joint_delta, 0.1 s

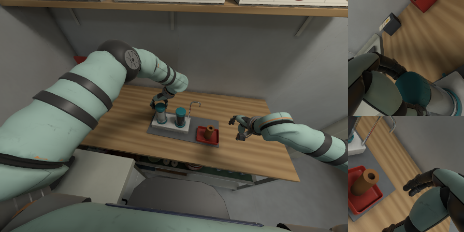R joints 30 71 -39 137 66 -89 87, 385 -234 214, 0 0 -100, 99 14 0, 67, tips 12 -1 104, 18 78 106, 4 79 105. L joints 109 11 -140 62 151 -89 173, 525 133 176, 0 0 -100, 10 -99 0, 50, tips 12 -7 105, 17 -69 105, 3 -70 105. Torso joints 344. Base. Head 6 50. Camera 89 6 667, 61 7 -79, 10 -99 -1

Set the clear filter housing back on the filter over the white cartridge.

R500500500500500500500499i500500500m500499500 L496498500499498503501485t502463491i499523495m501513497 B500500500
